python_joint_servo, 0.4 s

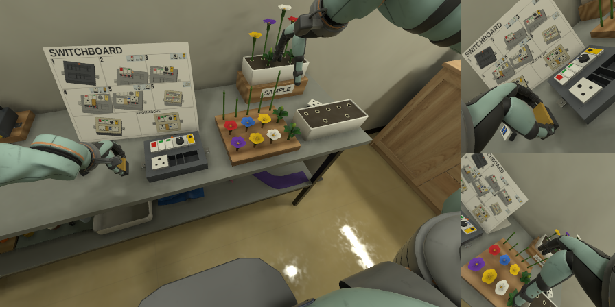R joints 84 88 -51 119 -128 95 -155, 487 -278 326, 0 0 -100, 100 0 0, 81, tips 13 -10 103, 18 89 104, 3 90 105. L joints 93 65 -102 117 57 -58 115, 511 162 88, 0 -14 -99, -100 0 0, 40, tips 13 -12 104, 17 -64 105, 3 -64 105. Torso joints 237. Base. Camera 138 -25 553, 56 -21 -80, -30 -95 4
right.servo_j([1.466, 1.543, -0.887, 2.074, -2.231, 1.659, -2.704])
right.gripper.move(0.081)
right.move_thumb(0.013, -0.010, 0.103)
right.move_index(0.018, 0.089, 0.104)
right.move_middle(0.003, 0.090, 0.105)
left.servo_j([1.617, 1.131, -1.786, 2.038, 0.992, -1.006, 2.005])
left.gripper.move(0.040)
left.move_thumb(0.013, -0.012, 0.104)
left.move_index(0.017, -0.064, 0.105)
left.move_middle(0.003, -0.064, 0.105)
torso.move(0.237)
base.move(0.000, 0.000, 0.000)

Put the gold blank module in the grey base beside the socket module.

right.servo_j([1.468, 1.545, -0.885, 2.075, -2.229, 1.661, -2.705])
left.servo_j([1.651, 0.852, -1.732, 1.921, 1.059, -1.133, 2.185])
left.gripper.move(0.025)
left.move_thumb(0.014, -0.034, 0.100)
left.move_index(0.017, -0.049, 0.102)
left.move_middle(0.003, -0.057, 0.103)
torso.move(0.236)
